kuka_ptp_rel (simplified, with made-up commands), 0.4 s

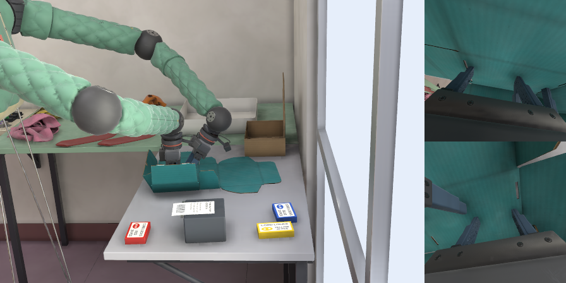R joints 71 28 -104 102 67 -72 76, 660 -9 15, 0 0 -100, 6 -100 0, 70. L joints 71 28 -103 81 105 -86 52, 696 98 19, -57 -1 -82, 2 -100 0, 90. Torso joints 800. Base. Camera 861 -1735 736, -4 95 -32, 100 2 -5

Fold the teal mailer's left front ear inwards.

R: PTP_REL {A1 0.10, A2 0.10, A3 0.03, A4 0.34, A5 -0.08, A6 -0.12, A7 0.23}
R: GRIP(70.3)
L: PTP_REL {A1 4.84, A2 6.18, A3 -0.19, A4 9.57, A5 0.14, A6 -0.36, A7 3.32}
L: GRIP(48.9)
SET_torso({t1 -1.1})
